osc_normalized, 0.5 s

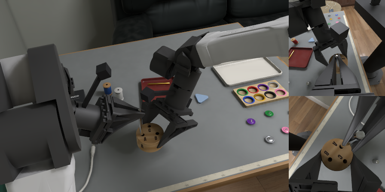R 433 89 852, -17 49 -86, 94 33 1, 69. L 435 112 944, -13 -84 -53, -99 15 -1, 7. Camera 20 235 1385, 71 -23 -67, -36 -93 -5

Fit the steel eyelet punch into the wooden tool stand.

[0.000, 0.000, 0.000, 0.000, 0.000, 0.000, -0.58, -0.005, -0.015, -0.025, 0.001, -0.008, -0.004, 1.00]
